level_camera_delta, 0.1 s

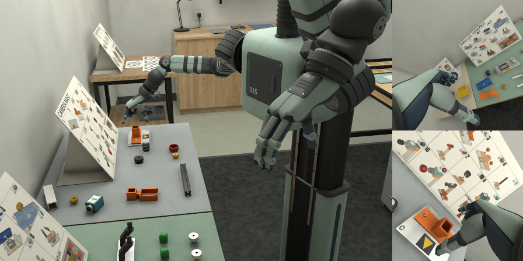R -272 628 1471, -2 100 -2, -99 -2 -12, 59, tips 13 -10 103, 13 87 104, 5 36 63, -8 34 55. L 125 268 502, 0 100 0, 87 0 49, 81, tips 13 10 103, 18 -89 104, 3 -89 105, -11 -90 102. Base. Camera 710, -1 42 91, 100 3 0

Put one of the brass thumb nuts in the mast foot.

R499485495500500500496t500507501i500497501m500500500r500500499 L500500500
